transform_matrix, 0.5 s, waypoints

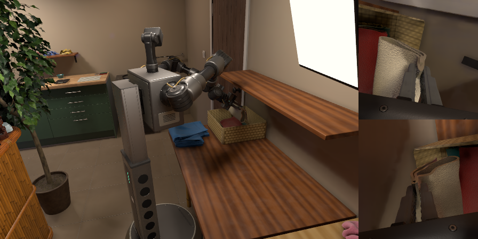R 627 -53 246, 79 -25 -56, -53 17 -83, 9. L 699 166 247, 79 -25 -56, 54 -17 83, 9. Base. Camera -401 -1183 822, 41 82 -40, 88 -47 -6
right matrix: -0.307 -0.534 0.788 0.627 -0.952 0.171 -0.255 -0.053 0.001 -0.828 -0.561 0.246; gripper: 0.009
left matrix: 0.307 0.535 0.787 0.699 0.952 -0.175 -0.252 0.166 0.003 0.827 -0.563 0.247; gripper: 0.009
base: 0.000 0.000 0.000

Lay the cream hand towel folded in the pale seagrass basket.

right matrix: -0.337 -0.390 0.857 0.690 -0.942 0.125 -0.313 -0.073 0.014 -0.912 -0.409 0.211; gripper: 0.005
left matrix: 0.280 0.390 0.877 0.761 0.960 -0.128 -0.250 0.147 0.014 0.912 -0.410 0.211; gripper: 0.005
